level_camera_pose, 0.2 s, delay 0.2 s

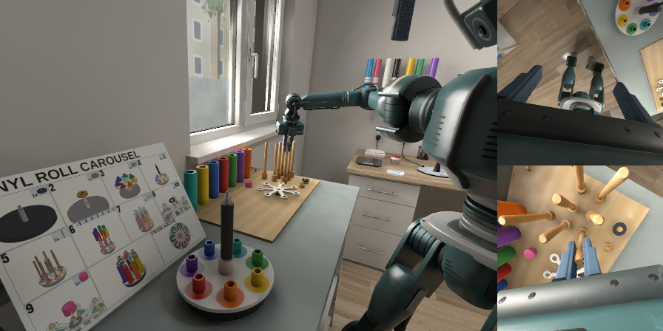R 178 255 1132, -3 98 20, 98 0 18, 11. L 210 -77 311, 0 100 0, -32 0 95, 110. Base. Camera 426, 1 29 96, 100 -4 0
R544564533497598520598500518011 L553481328500600500468500595110 B500500500

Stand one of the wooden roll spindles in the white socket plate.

R539552528495598520597500525000
